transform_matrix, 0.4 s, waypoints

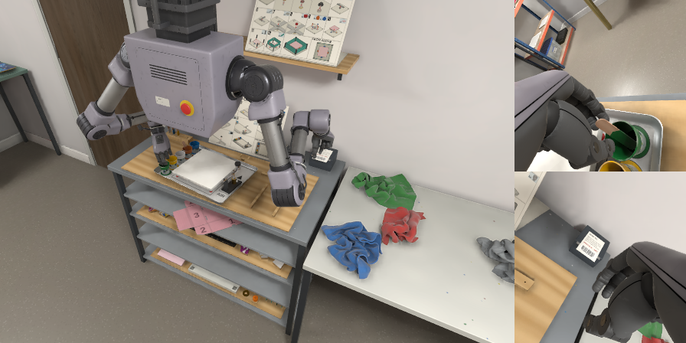R 379 -328 253, -9 0 -100, 100 -1 -9, 31, tips 15 24 124, 22 69 125, 5 70 125, -11 40 66, -27 38 59. L 193 363 96, 19 -3 -98, 77 63 13, 20, tips 15 -29 124, 22 -64 125, 5 -64 125, -11 -40 66, -27 -37 59. Base. Camera -744 -595 1019, 71 34 -61, 45 -89 2
right matrix: 0.007 0.996 -0.085 0.379 1.000 -0.007 0.003 -0.328 0.002 -0.085 -0.996 0.253; gripper: 0.031; thumb: 0.015 0.024 0.124; index: 0.022 0.069 0.125; middle: 0.005 0.070 0.125; ring: -0.011 0.040 0.066; little: -0.027 0.038 0.059
left matrix: -0.610 0.769 0.191 0.193 0.779 0.626 -0.035 0.363 -0.146 0.127 -0.981 0.096; gripper: 0.020; thumb: 0.015 -0.029 0.124; index: 0.022 -0.064 0.125; middle: 0.005 -0.064 0.125; ring: -0.011 -0.040 0.066; little: -0.027 -0.037 0.059
base: 0.000 0.000 0.000

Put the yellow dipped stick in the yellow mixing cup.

right matrix: 0.007 0.996 -0.085 0.380 1.000 -0.007 0.003 -0.328 0.002 -0.085 -0.996 0.253; gripper: 0.032; thumb: 0.015 0.023 0.125; index: 0.022 0.070 0.125; middle: 0.005 0.071 0.125; little: -0.028 0.038 0.059
left matrix: -0.609 0.769 0.193 0.192 0.778 0.627 -0.041 0.362 -0.153 0.125 -0.980 0.110; index: 0.022 -0.063 0.125; middle: 0.005 -0.063 0.125; ring: -0.011 -0.040 0.065; little: -0.027 -0.038 0.059
